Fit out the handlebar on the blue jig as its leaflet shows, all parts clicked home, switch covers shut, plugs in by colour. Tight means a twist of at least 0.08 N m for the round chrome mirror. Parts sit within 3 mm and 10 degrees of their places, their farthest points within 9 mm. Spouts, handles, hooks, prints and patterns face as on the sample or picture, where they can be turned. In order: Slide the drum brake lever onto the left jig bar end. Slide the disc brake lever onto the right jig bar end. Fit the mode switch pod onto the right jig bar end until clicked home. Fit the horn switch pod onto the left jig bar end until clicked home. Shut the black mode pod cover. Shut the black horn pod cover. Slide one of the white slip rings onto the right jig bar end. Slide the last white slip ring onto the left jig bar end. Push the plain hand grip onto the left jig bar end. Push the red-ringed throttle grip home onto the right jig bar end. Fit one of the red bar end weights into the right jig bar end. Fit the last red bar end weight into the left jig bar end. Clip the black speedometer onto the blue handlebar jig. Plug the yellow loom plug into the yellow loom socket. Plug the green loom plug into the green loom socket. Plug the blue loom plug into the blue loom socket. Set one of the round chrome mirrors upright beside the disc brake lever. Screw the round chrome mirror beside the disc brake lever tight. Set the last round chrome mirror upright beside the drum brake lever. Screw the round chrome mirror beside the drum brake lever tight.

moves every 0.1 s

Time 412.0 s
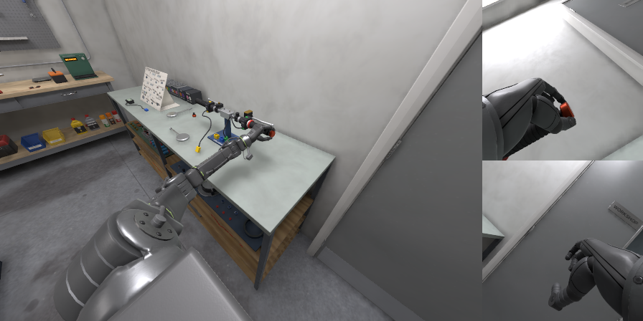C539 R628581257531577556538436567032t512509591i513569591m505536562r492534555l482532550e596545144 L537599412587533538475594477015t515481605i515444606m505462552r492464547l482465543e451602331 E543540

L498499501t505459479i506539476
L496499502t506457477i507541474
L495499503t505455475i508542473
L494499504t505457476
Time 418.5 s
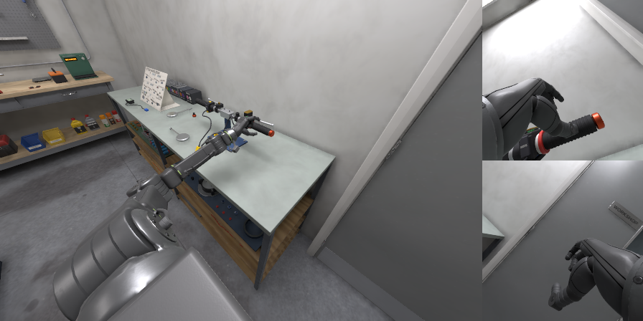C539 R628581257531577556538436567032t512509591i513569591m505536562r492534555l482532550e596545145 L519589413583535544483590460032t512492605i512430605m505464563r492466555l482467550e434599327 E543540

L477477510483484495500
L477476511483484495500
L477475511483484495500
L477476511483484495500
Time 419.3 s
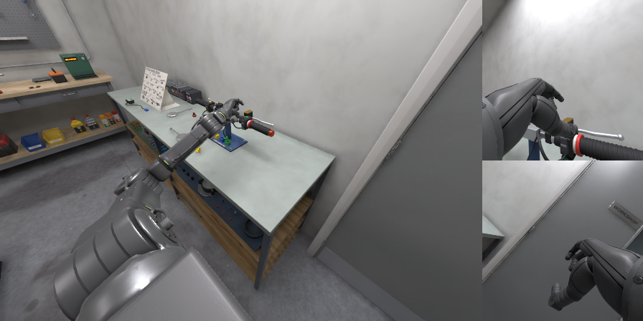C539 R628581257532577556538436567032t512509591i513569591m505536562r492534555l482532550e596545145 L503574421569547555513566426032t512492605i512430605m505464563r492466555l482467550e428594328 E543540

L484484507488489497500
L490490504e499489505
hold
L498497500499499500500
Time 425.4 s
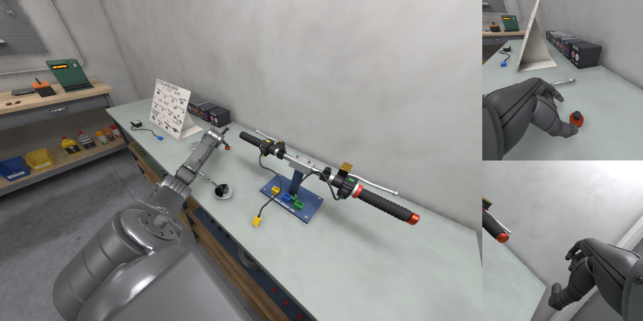C539 R628581257532577556538436567032t512509591i513569591m505536562r492534555l482532550e596546145 L478628438546576546571500429032t512492605i512430605m505464562r492466555l482467550e447603330 E543540

L508524509
L508523509
L508521508
L508517507
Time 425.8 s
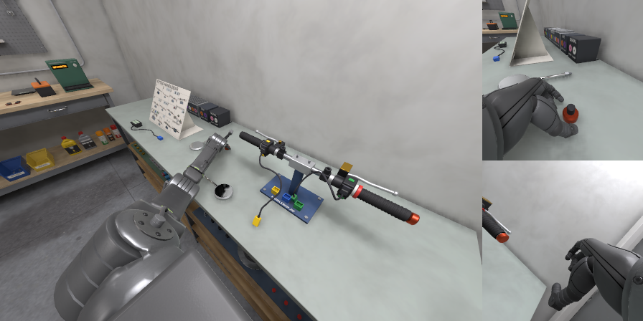C540 R628581257531577556538436567032t512509591i513569591m505536562r492534555l482532550e596546144 L481636441546576545571500429032t512492605i512430605m505464563r492466555l482467550e453603332 E543540

L505511505
hold
hold
Lt500499500i500503500
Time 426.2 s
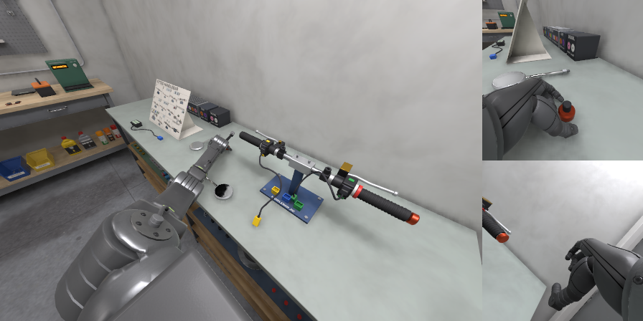C539 R628581257531577556538436567032t512509591i513569591m505536562r492534555l482532550e596545144 L482639442546576546571500429032t512492605i512430605m505464562r492466555l482467550e457602333 E543540

L500499499t500497500i500505500
Li500505500
Lt500497500i500505500
Lt500496500i500505500
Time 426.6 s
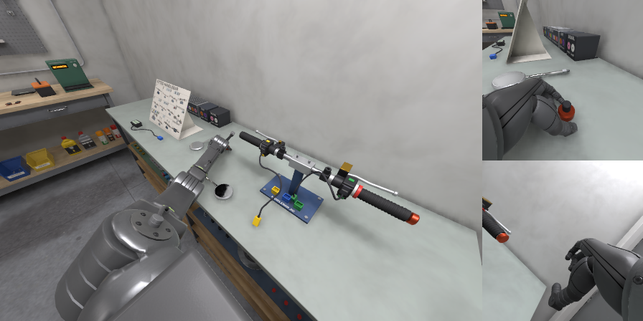C539 R628581257531577556538436567032t512509591i513569591m505536562r492534555l482532550e596545144 L482639442546576546571500429026t513489605i512436605m505464562r492466555l482467550e457602333 E543540

Li500505500
Lt500495500i500505500
Lt500495500i500505500
Lt500495500i500505500
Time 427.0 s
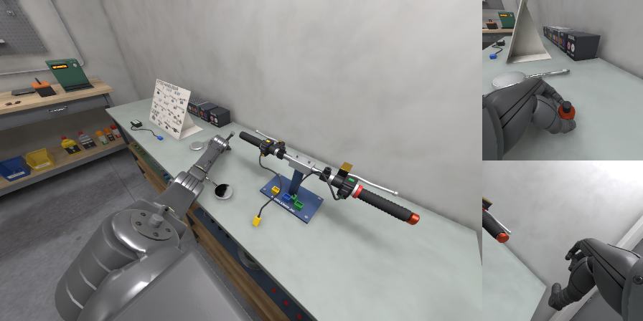C539 R628581257531577556538436567032t512509591i513569591m505536562r492534555l482532550e596545144 L482639442546576546571500429018t513483605i513441606m505464562r492466555l482467550e457602333 E543540

Lt500494500i500506500
Lt500494499i500505499
Lt501484496i502515496m500500498r500500499l501500499
Lt502475492i504524491m500500497r500500497l501500498
Lt503473490i505526489
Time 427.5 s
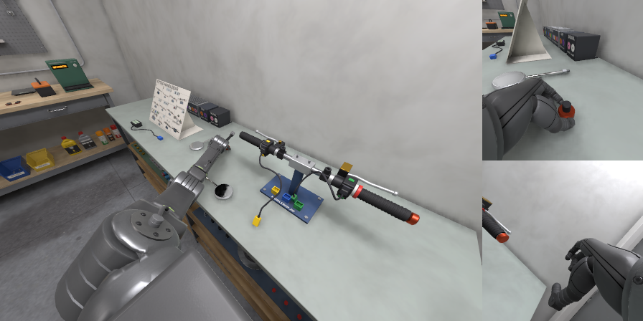C539 R628581257531577556538436567032t512509591i513569591m505536562r492534555l482532550e596545144 L482639442546576546571500429014t513480605i512443606m505464560r492466553l482467548e457602333 E543540

Lt502472490i505528488m500500497l501500498
Lr500500498l500500498
Lm500500497r500500498
Lt503472490r500500498l500500498
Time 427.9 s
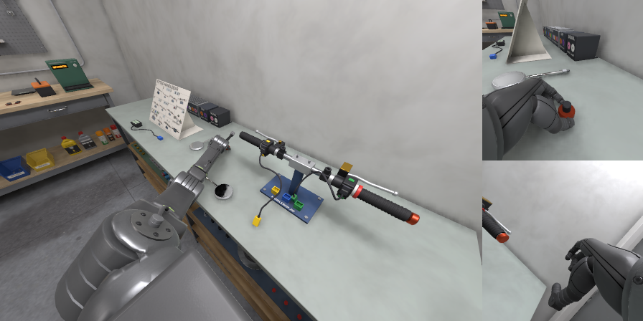C539 R628581257531577556538436567032t512509591i513569591m505536562r492534555l482532550e596545144 L482639442546576546571500429014t512480605i514443606m505464557r492466551l482467546e457602333 E543540

hold
Lm500500498r500500498l500499498
hold
L499494499
L499485499t504472490m500499498r500499499l500499499
L499478499
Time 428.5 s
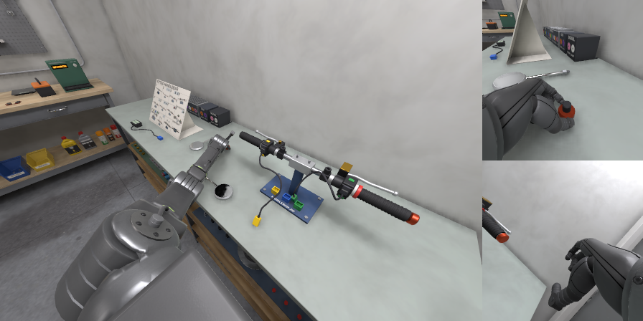C540 R628581257531577556538436567032t512509591i513569591m505536562r492534555l482532550e596545144 L482637442546576546571500429014t512480605i514443606m505463554r492466549l482466544e456602333 E543540

L499475499e493493503
L500478499
Lt504472490r499499499
hold
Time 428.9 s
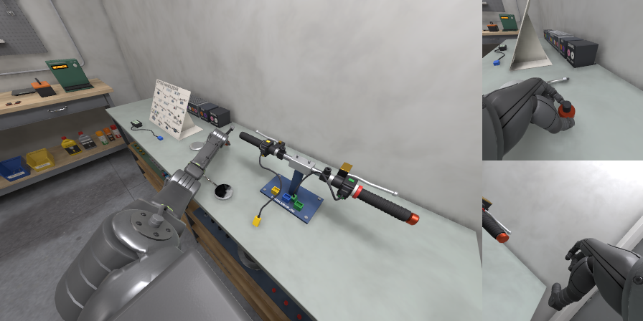C539 R628582257531577556538436567032t512509591i513569591m505536562r492534555l482532550e596546144 L482631442546576546571500429015t513480605i514443606m505463553r492465548l482465543e454600334 E543540

hold
hold
L502485496502502505500
L504470492504504511500
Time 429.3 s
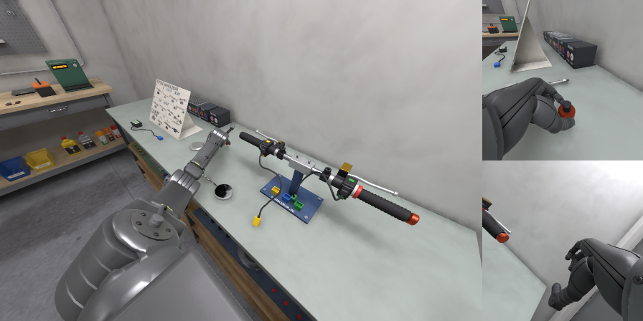C540 R628582257531577556538436567032t512509591i513569591m505536562r492534555l482532550e596546144 L483628442544577546570503429015t513480605i514443606m505463553r491464547l482465543e454600333 E543540

L506455489507506516500
L507448487508507518500
L508444486509507519500
L509443486509508520500
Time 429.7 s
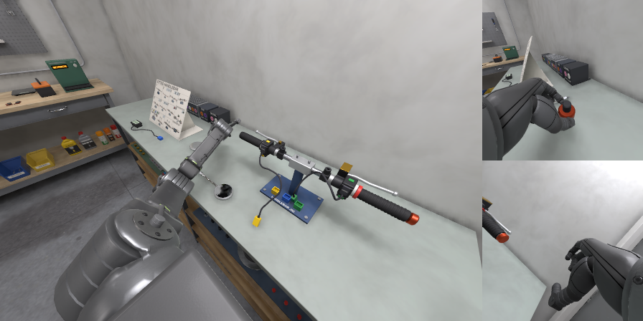C539 R628582257532577556538436567032t512509591i513569591m505536562r492534555l482532550e596546144 L485611438531580551562523425015t513480605i514443606m505463553r491464547l482465543e449599333 E543540

L509443486509508520500e487485506
L508442486509508520500e487483506
L508444486509508520500e489482507
L509446486509508520500e491483506
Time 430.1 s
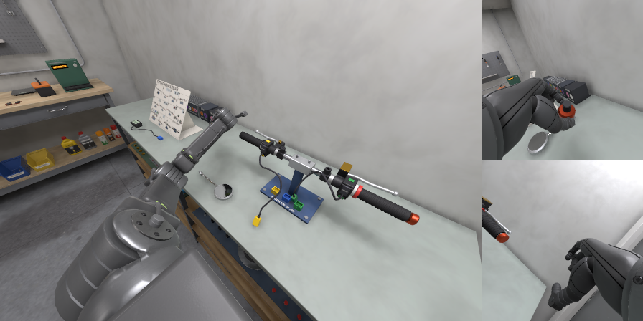C539 R628582257531577556538436567032t512509591i513569591m505536562r492534555l482532550e596546144 L487592434517580557547545424015t513480605i514443606m505463553r491464547l482465543e445594335 E543540

L509455486510508520500e491485505
L509464486510508520500
L508476485509508521500
L508485486509508521500t505472490r500499499
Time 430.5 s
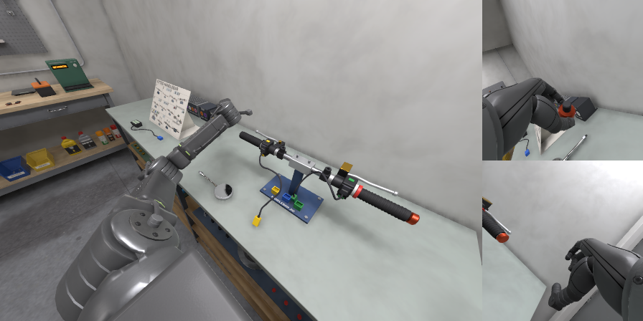C539 R628581257531577556538436567032t512509591i513569591m505536562r492534555l482532550e596545144 L490580429504576565527562426015t513480605i514443606m505463553r491464547l482465543e441589336 E543540

L508494486509508520500
L508502486509508520500
L508509486509508520500
L508515485509508520500
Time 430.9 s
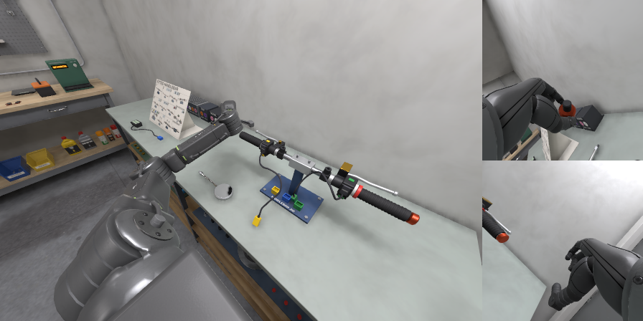C539 R628581257531577556538436567032t512509591i513569591m505536562r492534555l482532550e596545145 L492581425493568573504574432015t516480605i514444605m505463553r491464547l482465543e437588335 E543540

L508520486509507520500
L508523486509508520500
L508525486509508520500t501472490
L507526486509508520500e489500494
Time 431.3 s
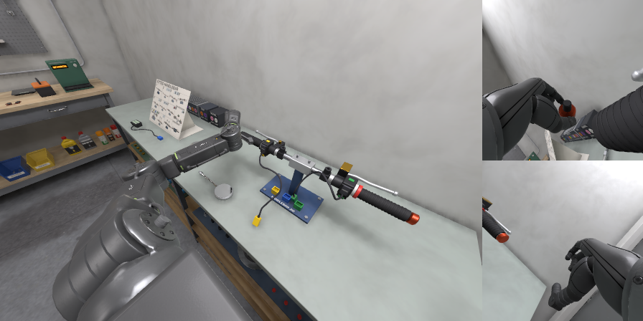C539 R628581257531577556538436567032t512509591i513569591m505536562r492534555l482532550e596545145 L495588421485557581481579442015t516480605i514444605m505463553r491464547l482465543e432589332 E543540

L507527485509507520500
L507526486509507520500
L506522488508506517500
L505518491506505513500
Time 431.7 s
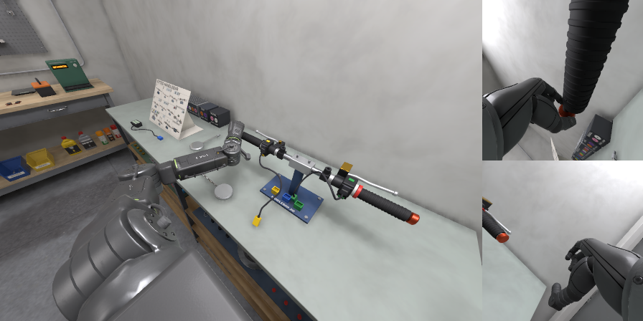C539 R628581257531577556538436567032t512509591i513569591m505536562r492534555l482532550e596546145 L497596417481544588459578452015t515480605i514444605m505463553r491464547l482465543e429590330 E543540

L503511494503503508500
L501505497501502504500
hold
L499499499t500472490
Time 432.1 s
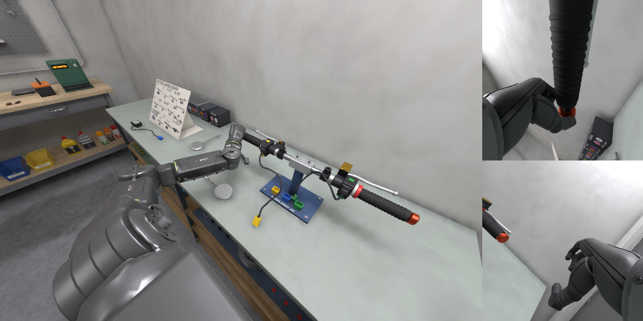C539 R628581257531577556538436567032t512509591i513569591m505536562r492534555l482532550e596546145 L498599416480541589454576455015t515480605i514444605m505463553r491464547l482465543e429590330 E543540

hold
hold
L500499498
L502498496501499501500
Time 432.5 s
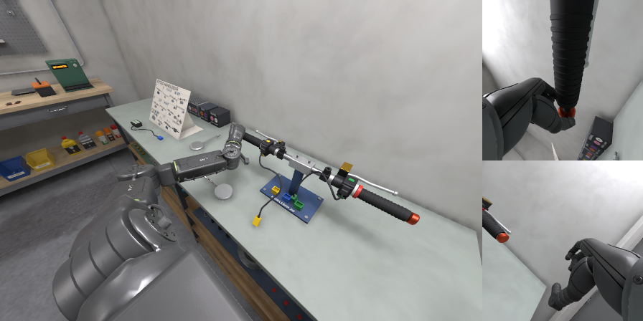C539 R628581257531577556538436567032t512509591i513569591m505536562r492534555l482532550e596546145 L498599416481541589454576454015t514480605i514443605m505463553r491464547l482465543e429590330 E543540

L504498494502498501500
L504498494
L505499494501499501500
L504499494
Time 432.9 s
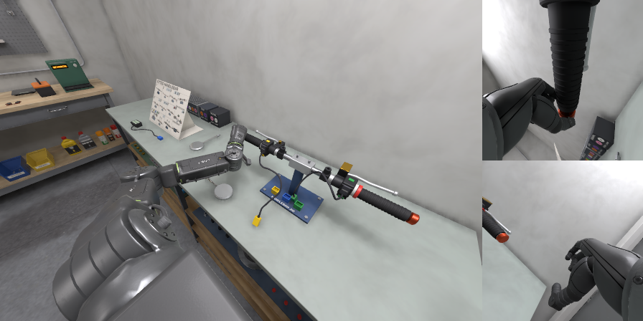C539 R628581257531577556538436567032t512509591i513569591m505536562r492534555l482532550e596546145 L499598414478540589454576455015t514480605i514443605m505463553r491464547l482465543e430592330 E543540

L505499493
L505499493
L504499494
hold
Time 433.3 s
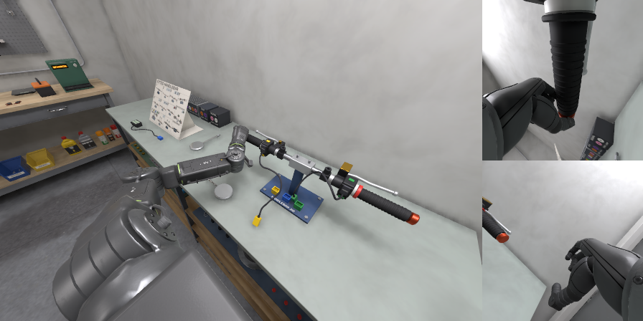C539 R628581257531577556538436567032t512509591i513569591m505536562r492534555l482532550e596546145 L501598413478540589454576455015t513480605i514444605m505463553r491464547l482465543e430593330 E543540

hold
hold
Lt504471489i504529487
L501499498t506459480i507539477
L503499497t506456476i508541473
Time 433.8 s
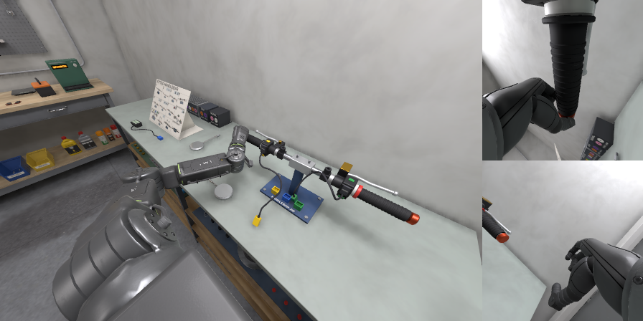C539 R628581257531577556538436567032t512509591i513569591m505536562r492534555l482532550e596546144 L501598412478540589454576455014t513480605i513444605m505463553r491464547l482465543e431593330 E543540

L504499495t506455475i509542473
L504498495
L504498494
L506497493
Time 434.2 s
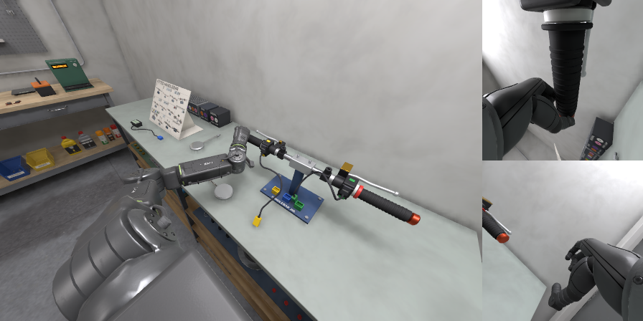C540 R628581257532577555538436567032t512509591i513569591m505536562r492534555l482532550e596545144 L502599411478540589454576455014t513479605i512443605m505463553r491464547l482465543e432593329 E543540

L507497492
L508497491
L509497489
L510497488
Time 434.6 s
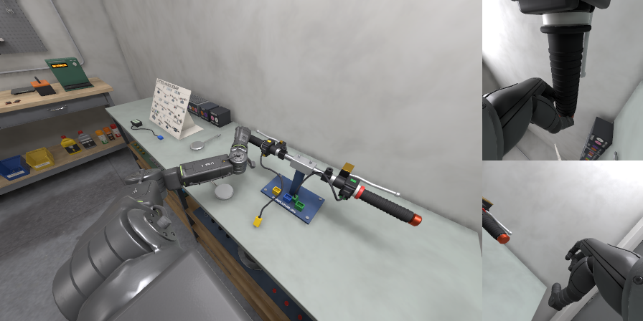C540 R628581257532577555538436567032t512509591i513569591m505536562r492534555l482532550e597545143 L503599410478540589454576454014t511479604i512443605m505463553r491464547l482465543e433594328 E543540

L502497497500500500500
hold
hold
L502497497501501500500
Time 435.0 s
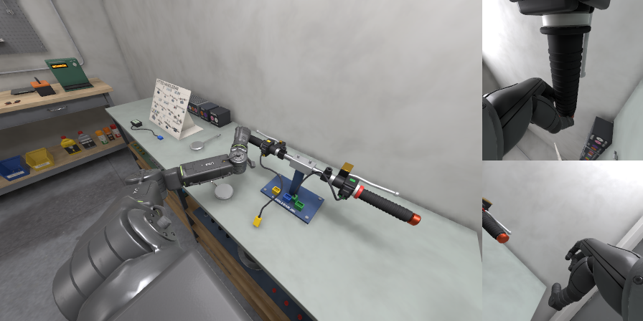C540 R628581257532577556538436567032t512509591i513569591m505536562r492534555l482532550e596545144 L502599411477540589454576454014t512479604i512443605m505463553r491464547l482465543e433594329 E543540

hold
hold
L501498498500500500500
hold
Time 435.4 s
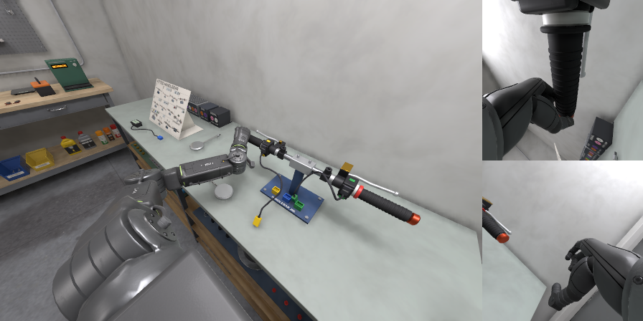C540 R628581257532577555538436567032t512509591i513569591m505536562r492534555l482532550e596546144 L502599411478540589454576454014t512479604i512443605m505463553r491464547l482465543e432594329 E543540

hold
hold
Lt506457475
L500499499
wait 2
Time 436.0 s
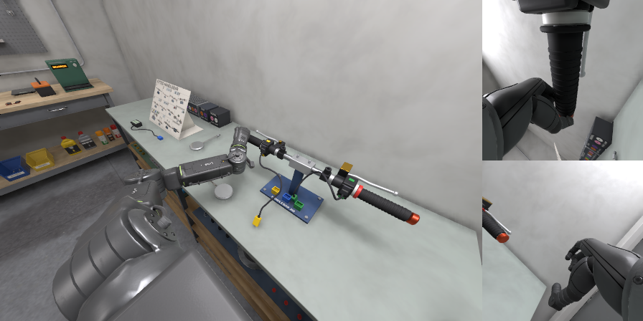C539 R628581257532577556538436567032t512509591i513569591m505536562r492534555l482532550e596546145 L502599412478540589454576454013t512478604i512442605m505463553r491464547l482465543e432594329 E543540

hold
L500499499
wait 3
Lt504467485i507536482
Lt501488497i502514497
Lt500501500i500499500
Li500498500
Lt500501500i500498500
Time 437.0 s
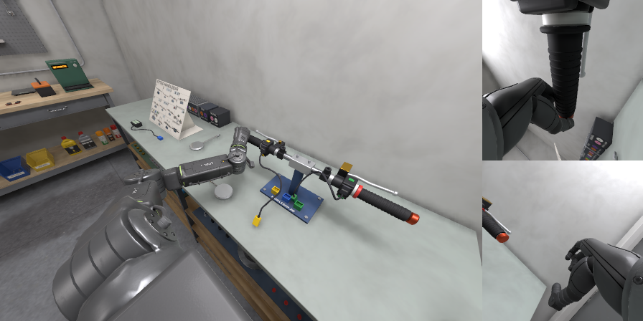C539 R628581257531577556538436567032t512509591i513569591m505536562r492534555l482532550e596546145 L502599412478540589454576454018t511481604i512439605m505463553r491464547l482465543e432594329 E543540

Lt500501500i500498500
Lt500505500i500495500m500500501r500501501l500500501
Lt501512499i500490500m500501505l500501503
Lt501510500m500501506r500502505l500501502
Lt501505500i501497500m500501506r500501503l501501504
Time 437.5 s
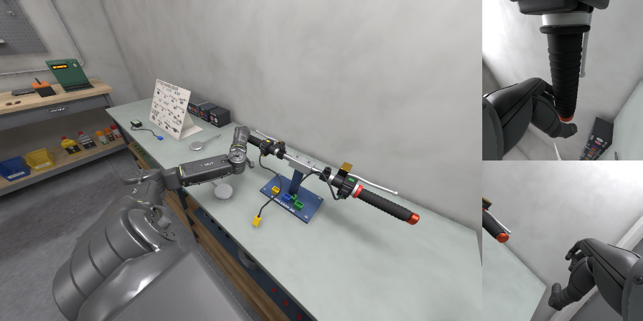C539 R628581257531577556538436567032t512509591i513569591m505536562r492534555l482532550e596546145 L502599412478540589454576455032t512491604i512430605m505464558r491466550l481466545e432594329 E543540

Lm500500504r500501506l500500503
Lm500500503
Lr500500504
Ll500500501
Lr500500501
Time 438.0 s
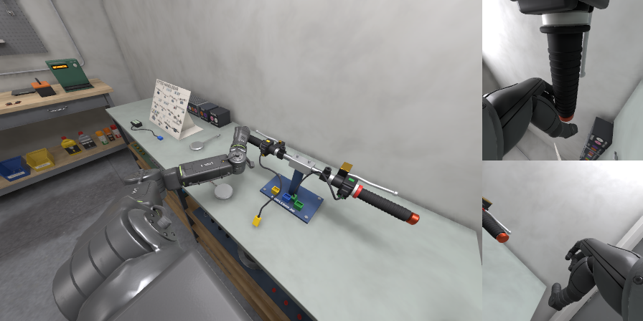C539 R628581257531577556538436567032t512509591i513569591m505536562r492534555l482532550e596546145 L502599412478540589454576455031t512491604i513431605m505464562r491466556l481466549e432594329 E543540

hold
L498498498l501500501
L490489494
L481480489500501500500
L476475488l500501500
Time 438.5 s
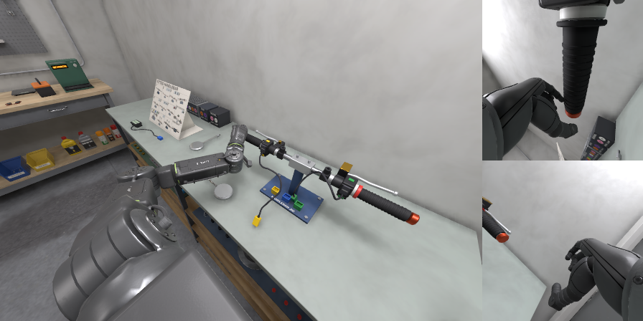C539 R628581257531577556538436567032t512509591i513569591m505536562r492534555l482532550e596545144 L498595410478540589454576455031t512491604i513431605m505464562r491466556l482466550e428591329 E543540

L476477488
L484485492l500501500
hold
hold
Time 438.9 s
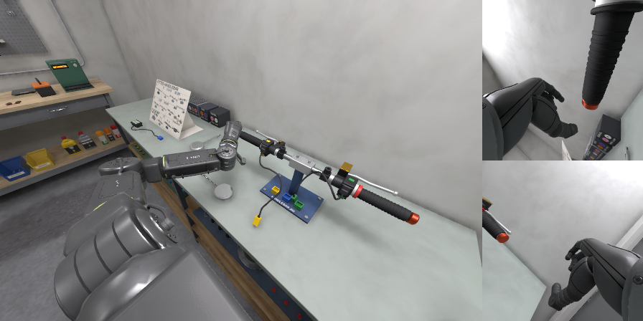C539 R628581257532577556538436567032t512509591i513569591m505536562r492534555l482532550e596546145 L493591408479540589454576455031t512491604i513431605m505464562r491466556l482467550e422583329 E543540

hold
L499499499
hold
Li500499500m500500501
Lt500504501i501494501m500499510
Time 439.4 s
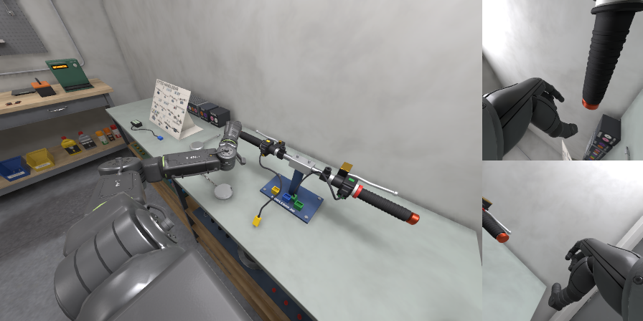C539 R628581257531577556538436567032t512509591i513569591m505536562r492534555l482532550e596546145 L493591407479540589454576455031t512491604i513431605m505464562r491466556l482467550e421582329 E543540

Lt500511501i504487501m499490528
Lt500517499i505483499m499465539
Lt500515498i506487498m500454532
Lm501462515
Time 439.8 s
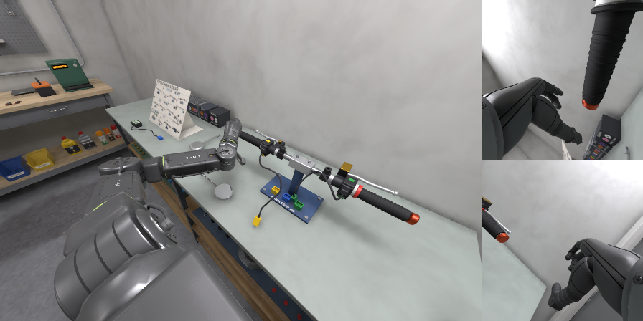C539 R628581257531577556538436567032t512509591i513569591m505536562r492534555l482532550e596546145 L493591408479540589454576455070t512507604i518414605m504435603r491466556l482467550e421582329 E543540

Lm501476502
hold
hold
B500502500
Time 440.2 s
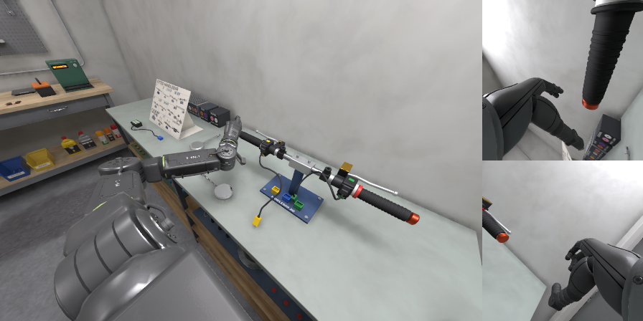C539 R628581257531577556538436567032t512509591i513569591m505536562r492534555l482532550e596546145 L493591407479540589454576455081t512510603i520412605m505411605r491466556l482467550e421582329 E543540

B500509502
B499518505
B498528508
B498538510
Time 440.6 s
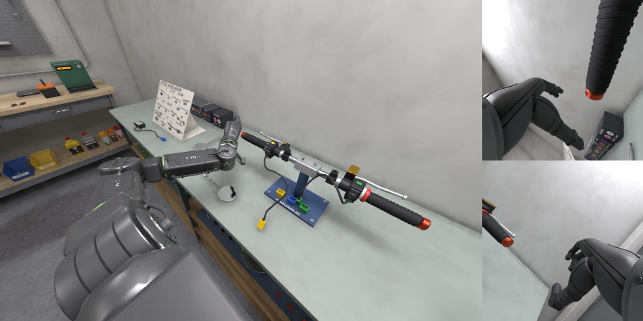C539 R628582258531577556538436567032t512509591i513569591m505536562r492534555l482532550e595546146 L493590408478540589453576455081t512510603i520412605m505411605r491466556l482467550e420582330 E543540

B498546512
B497553513
B497558515
B497563516
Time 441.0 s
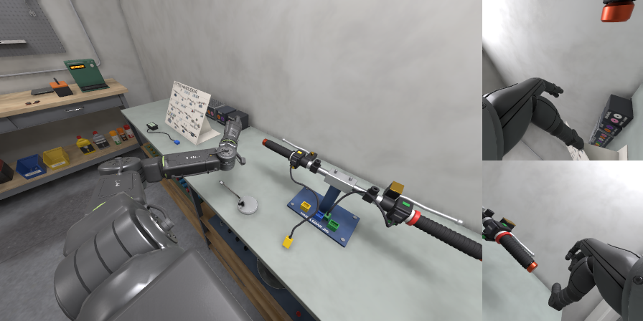C539 R628582257531577556538436567032t512509591i513569591m505536562r492534555l482532550e595546145 L493591408478540589454576455081t512510603i520412605m505411605r491466556l482467550e421582329 E543540

B496565517
B496567518
B496567518
B496565517
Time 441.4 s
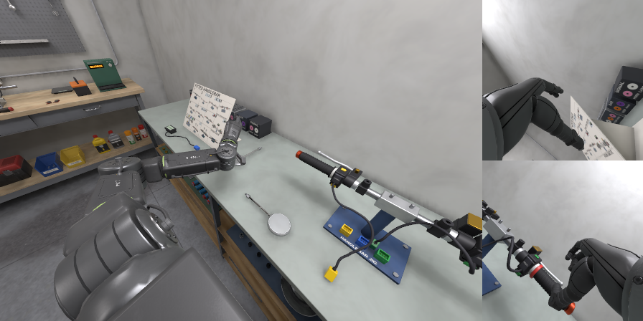C539 R628581257532577556538436567032t512509591i513569591m505536562r492534555l482532550e596545145 L493591407479540589454576455081t512510603i520412605m505411605r491466556l482467550e421582329 E543540

B497561516
B497557515
B497551513
B497544511
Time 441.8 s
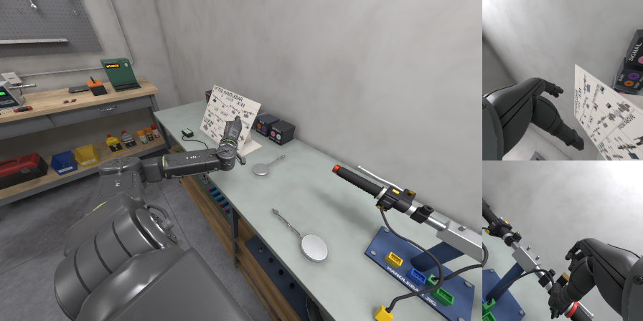C540 R628581257532577555538436567032t512509591i513569591m505536562r492534555l482532550e596545144 L493591407479540589454576455081t512510603i520412605m505411605r491466556l482467550e422582328 E543540

B498536510
B499527508
B500517505
B500508502
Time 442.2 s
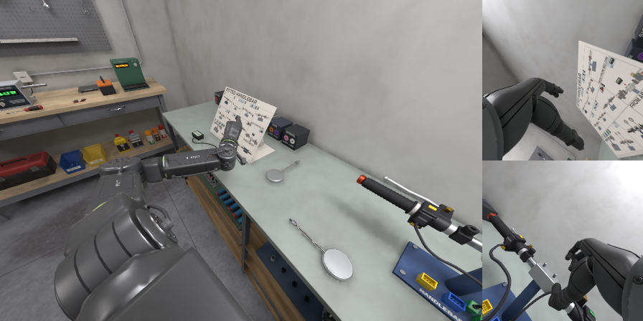C540 R629581257532577555538436567032t512509591i513569591m505536562r492534555l482532550e597545144 L494591407479540589454576455081t512510603i520412605m505411605r491466556l482467550e423582328 E543540

B501506501
B504512503
B507522505
B509533508
